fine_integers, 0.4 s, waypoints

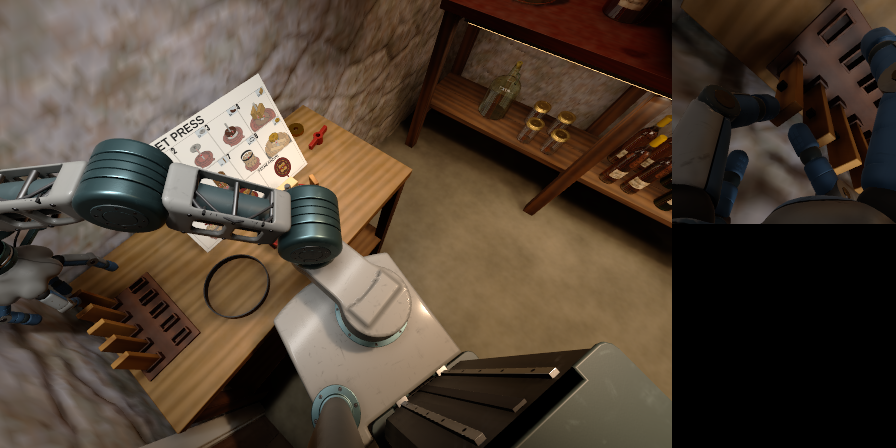R 417 540 147, -4 11 -99, -95 -32 0, 18, tips 0 -18 158, 89 0 157, 0 19 158, -65 0 158. Base. Camera -5 129 738, 40 -25 -88, -52 -85 0
41692,53989,14704,-24922,17904,1503,1810,0,-1829,15760,8936,0,15737,0,1881,15785,-6466,0,15754,0,0,0

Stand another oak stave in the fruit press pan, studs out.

41770,53925,13445,-25033,17717,1516,1787,0,-1783,15712,8943,0,15730,0,1870,15788,-6520,0,15762,1,0,-1
